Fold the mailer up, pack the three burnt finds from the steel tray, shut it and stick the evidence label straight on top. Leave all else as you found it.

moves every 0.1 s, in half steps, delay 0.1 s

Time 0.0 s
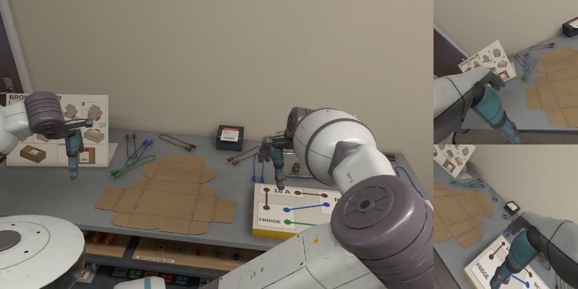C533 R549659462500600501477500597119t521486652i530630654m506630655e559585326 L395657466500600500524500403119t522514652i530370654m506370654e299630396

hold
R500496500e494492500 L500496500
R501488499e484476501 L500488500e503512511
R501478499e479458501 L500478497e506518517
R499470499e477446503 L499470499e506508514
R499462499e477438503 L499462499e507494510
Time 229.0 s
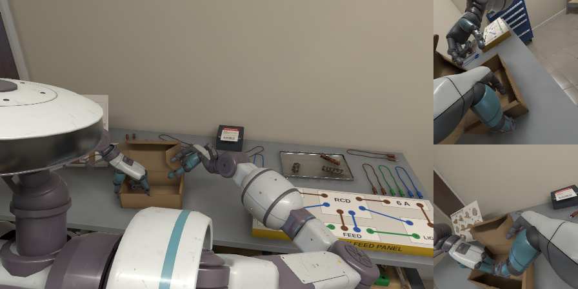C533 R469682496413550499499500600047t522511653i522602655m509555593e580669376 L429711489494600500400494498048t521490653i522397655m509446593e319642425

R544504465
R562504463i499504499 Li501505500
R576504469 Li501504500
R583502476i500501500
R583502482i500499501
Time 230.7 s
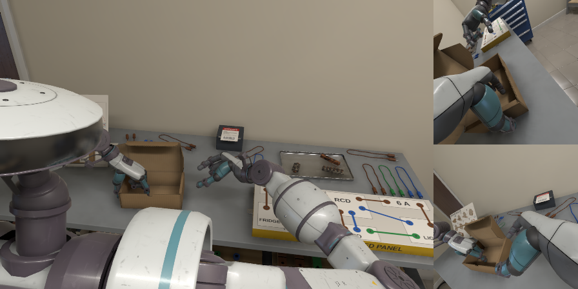C533 R494682484413550499499500600049t521511653i521606655m509555593e593664356 L429711489494600500400494498049t521490653i521396655m509446593e318642425

R482504504504482484500t500502500i500497500 L493516504499498507500
R465502501511462469500t500506500i500494500e482492558 L492500506499498504500i501500500
R455500503514454463500t500509500i500491500e475486574 L493480510500498503500
R455500500516454462500t500504500i500495500 L496456507500498500500
R456498493516452462500t500503500i500495500 L499434501i499499499
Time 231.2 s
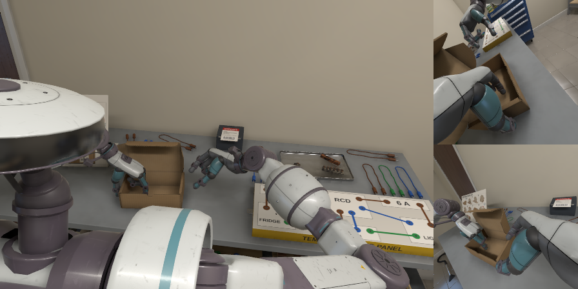C533 R488683484428567483473495596039t521517653i521598655m509555593e590663366 L428708491495600500400495497048t521490653i522396655m509446593e317642425

R456502490516454462500t500503500 L497428497500498500500e493464504
R453502493514454463500i500497500 L492434497496492499500
R453504499514454463500t500501500i500497500 L479448496489482494500
R452508503523454469500t500506499i501492499m500500497 L465470493480470489500
R449508506530456476500t500500499i500499500m499500500 L455480492475460486500
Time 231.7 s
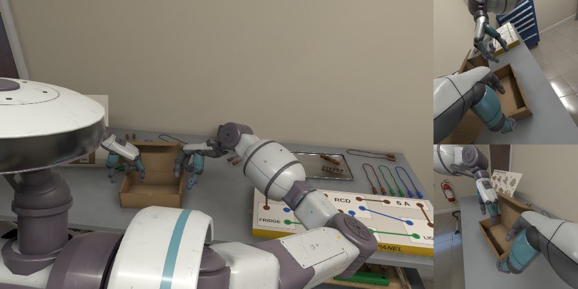C533 R476684482469591473430498572032t521521653i522592655m509555592e578657389 L424691489500600492401498483049t521490653i521395654m509446593e311634422

R451510507535456482500t500501500i500502500 L452486489473456484500
R453510507537454483500m500500502e468494538 L455484489473456484500
R455510509537454483500 L456484487473456484500
R453512510537456483500 L456484490475456486500e450484451
R452514511535456484500 L456486490473456484500
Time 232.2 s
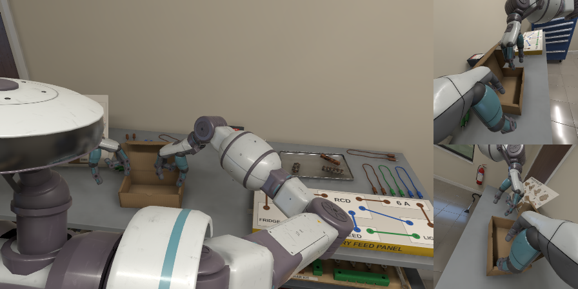C533 R464687485492600497406494535032t521522653i522594655m509555593e568656400 L413686486521594472417502445049t521490653i521395654m509446593e298632410

R455514509535456484500 L462484490476458484500
R460520509531462486500 L476492493484474490500
R470530507525470489500
R486544508514482494500
R497556508 L503502500
